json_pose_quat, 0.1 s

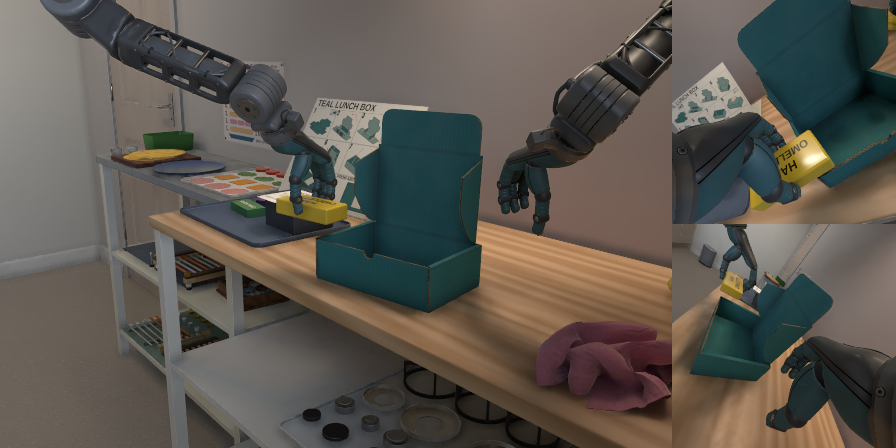R -187 -241 1013, 19 -1 -98, 91 39 17, 60, tips 15 9 125, 21 84 125, 4 84 125, -12 84 122. L -46 97 991, 0 0 -100, -80 59 0, 52, tips 16 -13 125, 21 -80 125, 4 -81 125, -12 -81 121. Base. Camera -1119 -41 1250, 96 9 -27, 9 -100 0
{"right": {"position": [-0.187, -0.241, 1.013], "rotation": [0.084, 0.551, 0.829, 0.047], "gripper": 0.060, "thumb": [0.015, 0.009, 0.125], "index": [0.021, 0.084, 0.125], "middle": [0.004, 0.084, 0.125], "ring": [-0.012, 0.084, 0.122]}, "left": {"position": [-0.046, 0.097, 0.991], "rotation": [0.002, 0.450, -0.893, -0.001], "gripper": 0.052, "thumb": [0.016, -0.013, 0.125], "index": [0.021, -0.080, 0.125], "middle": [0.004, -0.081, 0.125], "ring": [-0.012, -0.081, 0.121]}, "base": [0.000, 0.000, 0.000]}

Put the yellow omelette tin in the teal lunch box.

{"right": {"rotation": [0.084, 0.551, 0.829, 0.048]}, "left": {"position": [-0.090, 0.053, 0.990], "rotation": [0.003, 0.450, -0.893, -0.002], "gripper": 0.037, "thumb": [0.016, -0.043, 0.118], "index": [0.020, -0.063, 0.123], "middle": [0.004, -0.071, 0.123], "ring": [-0.013, -0.078, 0.122]}}
